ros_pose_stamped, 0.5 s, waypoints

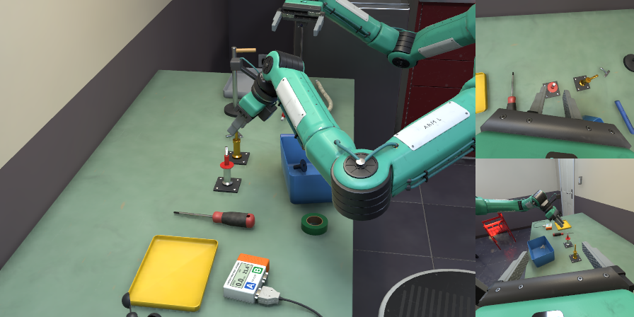R 634 -138 312, -4 97 -26, 100 5 4, 110. L 664 248 185, 57 -11 -81, -18 -98 0, 34. Camera 209 1399 822, 32 -80 -51, -93 -36 -2
right_pose: {position: {x: 0.6341, y: -0.1377, z: 0.3125}, orientation: {x: -0.537, y: -0.584, z: -0.430, w: 0.431}}
right_gripper: {position: 0.1100}
left_pose: {position: {x: 0.6639, y: 0.2484, z: 0.1850}, orientation: {x: 0.949, y: -0.085, z: 0.304, w: 0.029}}
left_gripper: {position: 0.0341}

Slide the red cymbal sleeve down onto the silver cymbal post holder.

right_pose: {position: {x: 0.6342, y: -0.1375, z: 0.3125}, orientation: {x: -0.537, y: -0.584, z: -0.431, w: 0.430}}
left_pose: {position: {x: 0.6628, y: 0.2485, z: 0.1905}, orientation: {x: 0.949, y: -0.085, z: 0.303, w: 0.029}}
